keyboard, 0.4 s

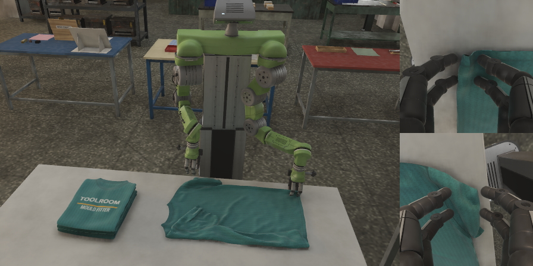R -23 1076 1422, 0 100 0, 28 0 96, 40, tips 18 -28 146, 18 28 146, -18 28 147, -18 -28 147. L 510 1144 1330, -1 100 0, -11 0 -99, 26, tips 18 22 146, 18 -20 147, -18 -20 147, -18 20 146. Base. Camera 1160, 1 51 86, 100 -1 0

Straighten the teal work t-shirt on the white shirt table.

R> d4 f3 q1 L> x1
